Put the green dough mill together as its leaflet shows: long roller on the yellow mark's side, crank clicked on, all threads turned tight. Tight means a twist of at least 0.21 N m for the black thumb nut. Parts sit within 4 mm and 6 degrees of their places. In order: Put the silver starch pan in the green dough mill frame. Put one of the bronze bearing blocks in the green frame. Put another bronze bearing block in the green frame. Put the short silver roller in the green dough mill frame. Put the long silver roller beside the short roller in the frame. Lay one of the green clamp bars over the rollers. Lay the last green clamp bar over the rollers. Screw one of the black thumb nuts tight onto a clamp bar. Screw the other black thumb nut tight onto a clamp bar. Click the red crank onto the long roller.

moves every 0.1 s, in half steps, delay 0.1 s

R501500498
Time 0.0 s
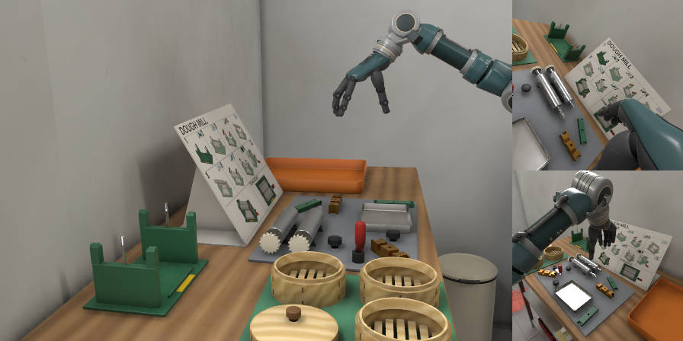C514 R564542564499600500401499483096t515488623i521606624m504606625r487607622l472604602e656531547

B502503501
B507511504
B515523508
B522534512
B527542514
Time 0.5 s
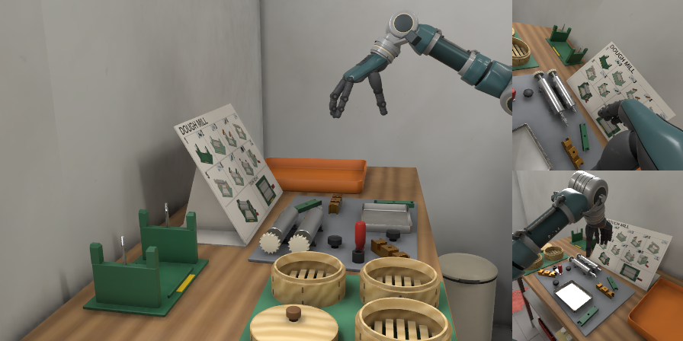C514 R560542557499600499402499482096t515488623i521606624m504606625r487607622l472604602e653531542

B531548517
B534552518
B534554518
R500500500 B533552517
B530547516
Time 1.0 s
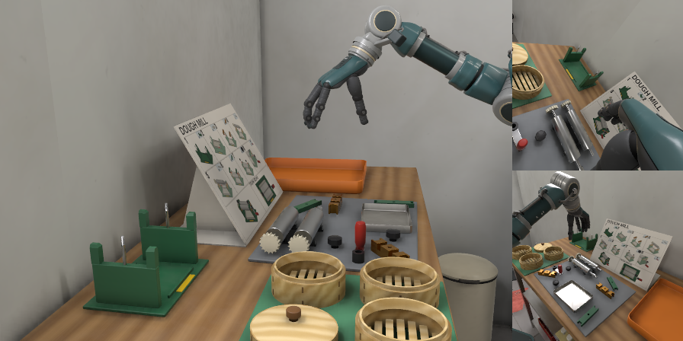C514 R541542519499600499403499475096t515488623i521606624m504606625r487607622l472604602e636531513

B526541514
B521532512
B514522508
B507511504
hold
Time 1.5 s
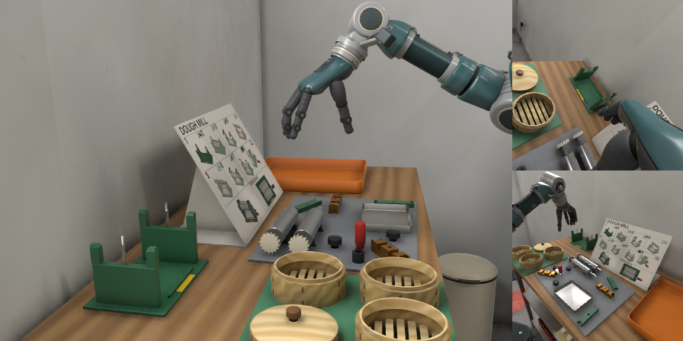C514 R530542494500600500404499471096t515488623i521606624m504606625r487607622l472604602e624531490

hold
hold
hold
hold
hold
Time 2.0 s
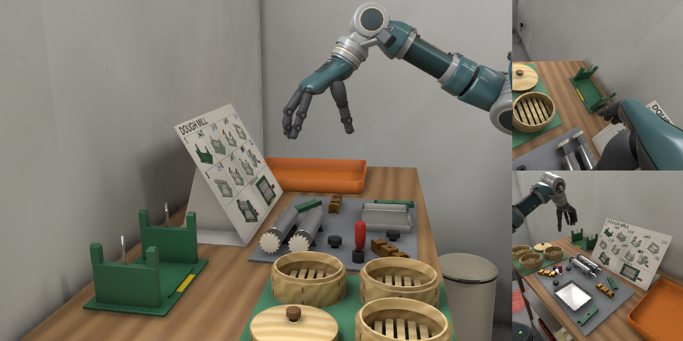C514 R531542495499600499404499471096t515488623i521606624m504606625r487607622l472604602e624531489

hold
hold
hold
hold
R502504496
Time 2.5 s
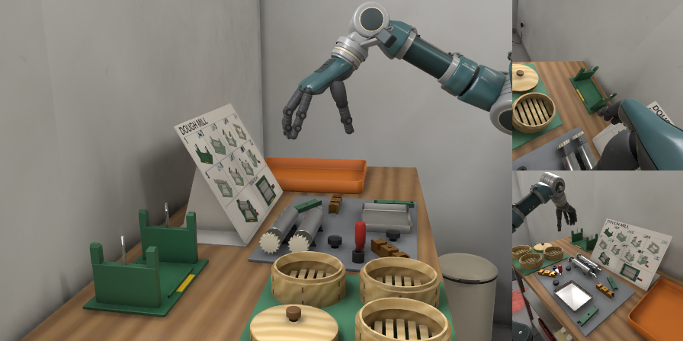C514 R530542495499600499404499471096t515488623i521606624m504606625r487607622l472604602e624531489

R502518496e500518500
R501536498e499536502
R501546498e497546501
R501546498e498544499
R501538498e497540501
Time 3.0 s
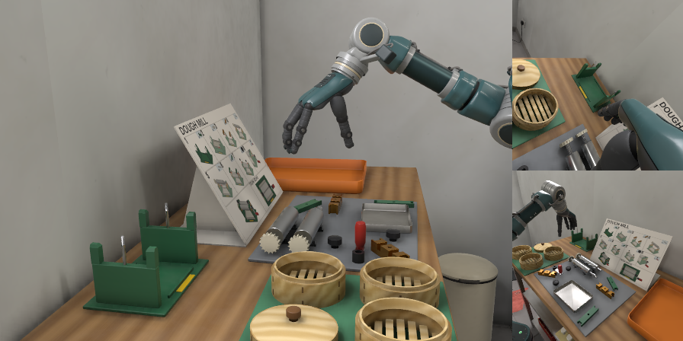C514 R531550495499600499404499471096t515488623i521606624m504606625r487607622l472604602e624537489

R501524498e496530505
hold
hold
hold
hold
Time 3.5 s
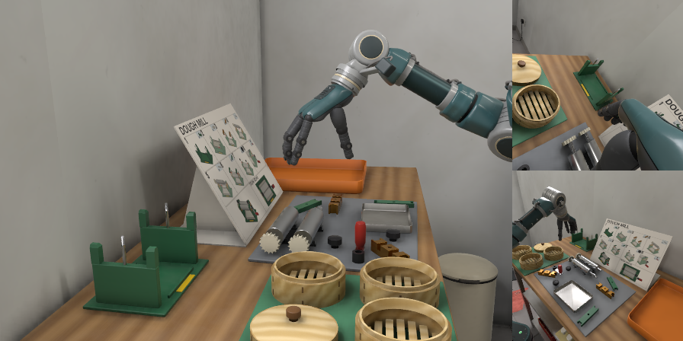C514 R531554495499600499404499471096t515488623i521606624m504606625r487607622l472604602e624544489

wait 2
Ri501500500r500494501l500499500
Ri502500500m501500500r500467498l502482507
Rm502500500r502439474l505451500
Ri502500500m502500500r502446453l507438474
Rr504472453l505458452
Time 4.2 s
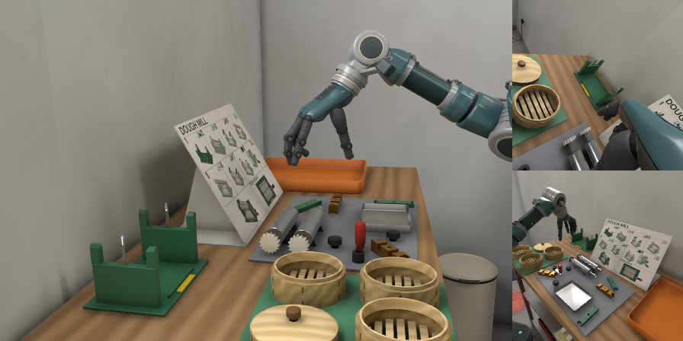C514 R531554495499600499404499471096t515488623i523605624m505606625r487554607l474566607e624544489

Rl503486463
Rr500499492l500502483
Rr500500498l500501496
R513502506499502502500t500505501i500492501m500495500r500501496l501500497
R537508521498506504500t500510501i500486501m500489500
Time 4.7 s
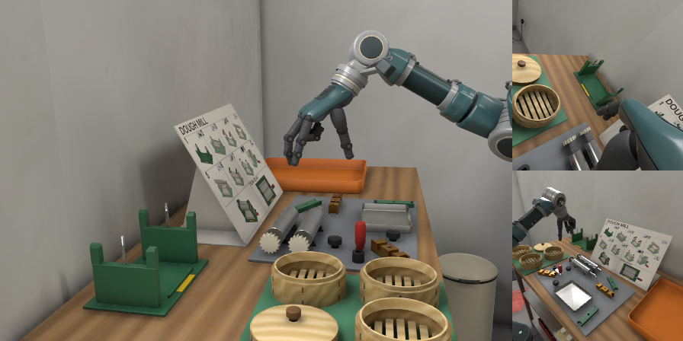C514 R531554495499600499404499471096t515488623i524605624m506606625r490540570l478539562e624544489

R560514538499512506500t500511501i500486500m500488500
R577520549499514508500t500513500i500489500m500488500r500500499l500500499
R584522553499514508500t500512500i500488500m500488500
R583524554499516508500t500512500i500487500m500488500
R581524554499516506500t500513500i500488500m500488500
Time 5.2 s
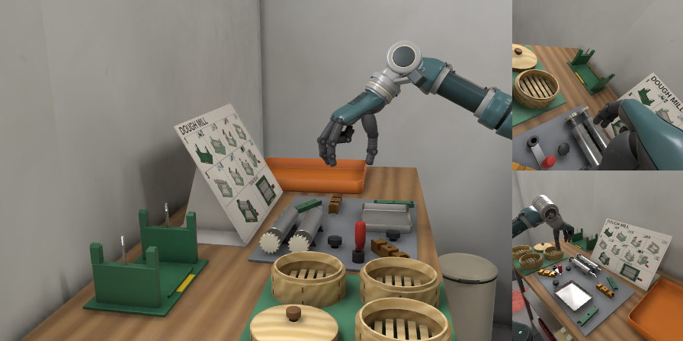C514 R548559507492600498402492482063t515507624i524582625m506587625r490540566l479539560e638546480

R581524554501514507500t500511500i500488500m500488500
R581524554500514509500t500510500i500493500m500488500
R582524552499516508500t500509500i500494500m500489500e530502463
R582524552499516506500t500508500m500495500e523500469
R579524553501514507500t500503500m500497500
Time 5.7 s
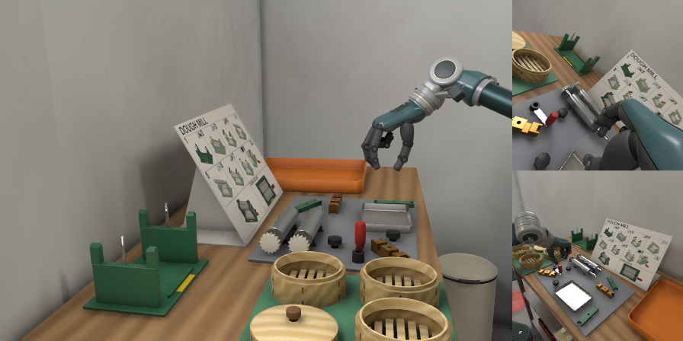C514 R571566522484599499401484497030t515523624i524568625m506568625r490540566l479539560e651546468

R578528552502516510500i500498500
R576534551500516509500t501508498i499495499m500494498r500500498l500501499
R567548547500518509500t500502500i500499500m500499500r500500499l500501500
R550566540502520510500i500501500m500501500r500500501
R531580529503518508500r500500501l500500501
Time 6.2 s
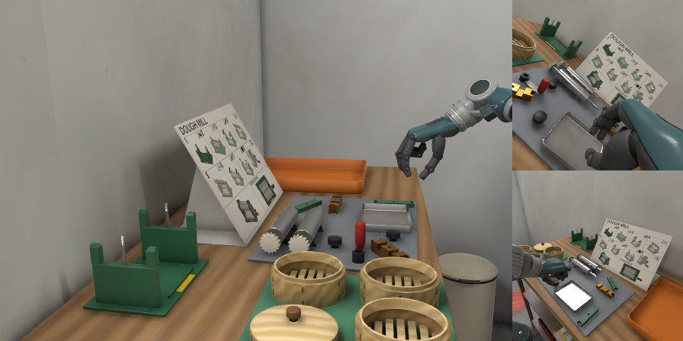C514 R590576537475597502404475512021t516529624i524564625m506565625r490540565l478540559e655545461

R511582516502514505500
R499566506503508503500
R497534501
hold
hold
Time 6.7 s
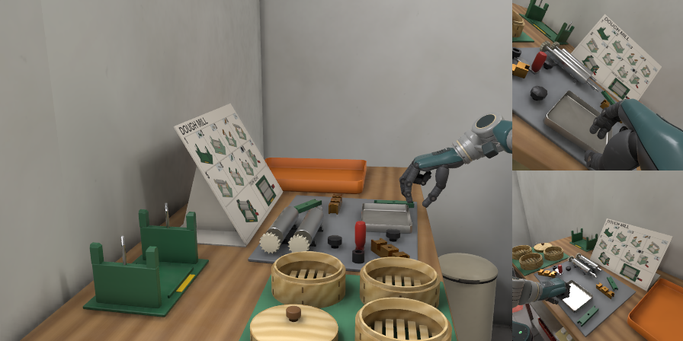C514 R593592541471596506406471520024t515527624i524566625m506566625r490540566l478540560e650550458

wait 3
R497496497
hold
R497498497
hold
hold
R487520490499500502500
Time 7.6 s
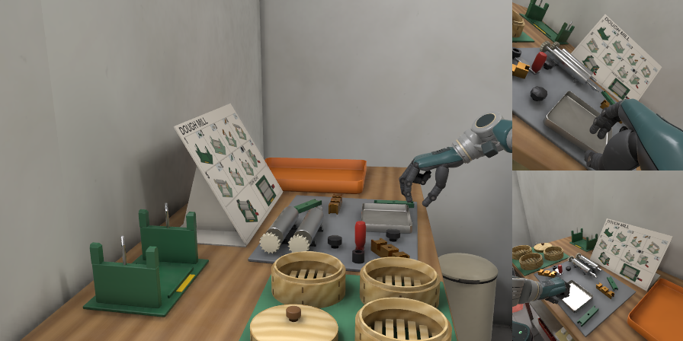C514 R592591540472596506406471520024t515527624i524566625m506566625r490540566l478540560e650550457

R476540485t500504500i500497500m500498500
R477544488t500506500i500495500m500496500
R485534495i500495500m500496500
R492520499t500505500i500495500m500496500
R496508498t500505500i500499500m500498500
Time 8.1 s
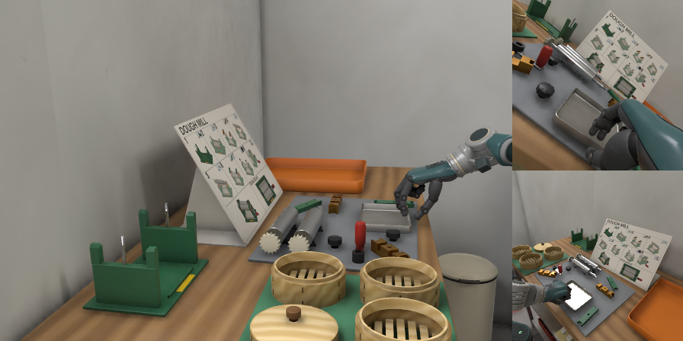C514 R588600539471595506407470520015t515532625i524562625m506563625r490540566l478540560e647552456

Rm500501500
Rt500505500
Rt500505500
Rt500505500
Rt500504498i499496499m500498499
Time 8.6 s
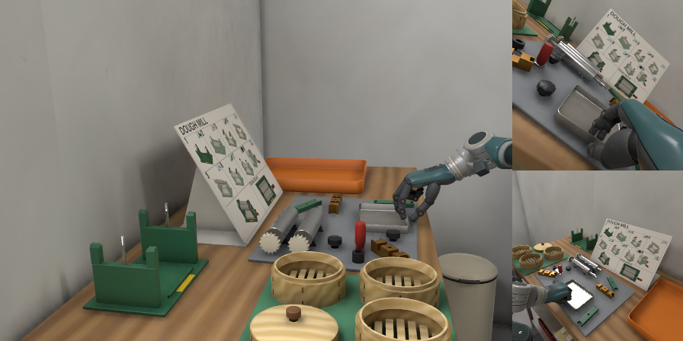C514 R588601539471595506407470520008t515539625i524562626m506563625r490540566l478540560e646553456

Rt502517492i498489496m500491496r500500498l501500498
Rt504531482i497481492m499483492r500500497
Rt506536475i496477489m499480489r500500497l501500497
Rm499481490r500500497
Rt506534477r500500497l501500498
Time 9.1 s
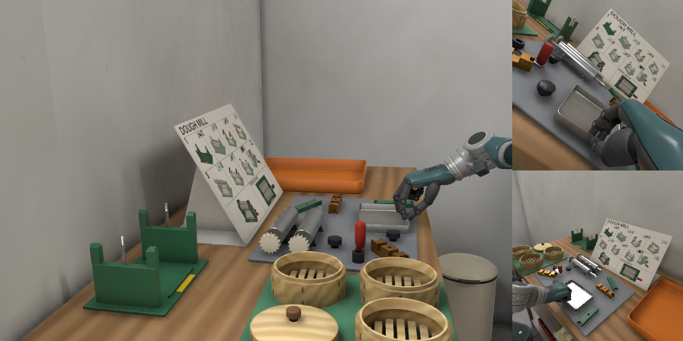C514 R588601539471595506407470520000t516548621i524559625m505560624r490540563l479540557e646553456

R499478497r500500497l500500498e497502501
R497440497r500500497l500500498
R488410492500502500500
R478398486r500501497l500501498
R460406476
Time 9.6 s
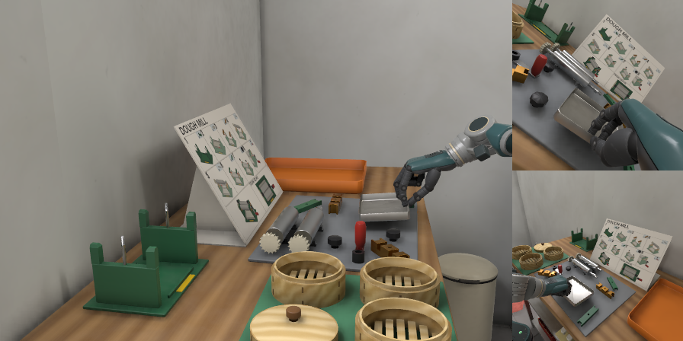C514 R587590538471596506407470521000t516548621i525559625m503559624r490540559l479540554e648552456

R441422465501500503500
R424442455t505533477i494477489m502481489r500501499l500501498
R413460449e471516496
R408474446e460522496
R406482445t504532478r499501499
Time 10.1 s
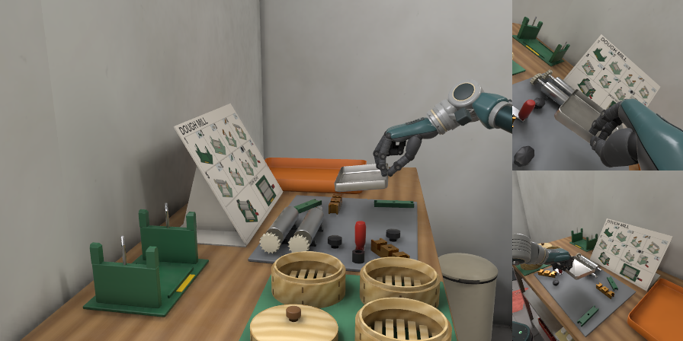C514 R571571529470595506407470521000t516549621i524560625m504559624r490541557l478541551e648552455

R406484445
R406484445t504531479i496475488r500501499
R407484443e442524494
R407486443
R407486443
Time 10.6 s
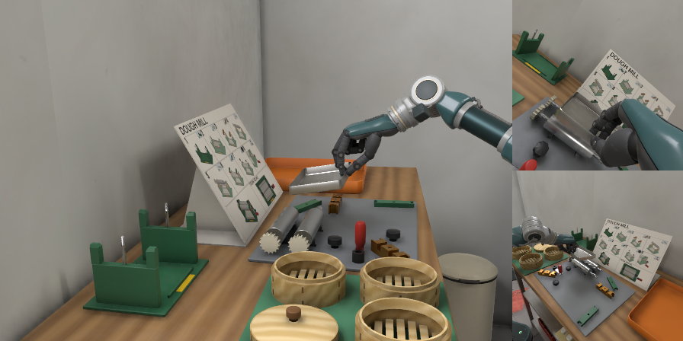C514 R546567514470595506407470521000t516549621i524560625m504559624r490542556l478542551e635558454

R408484446501502503500
R408484446e426516489
R409484444e424512493
R409484444e444502517
R408484446e464492547
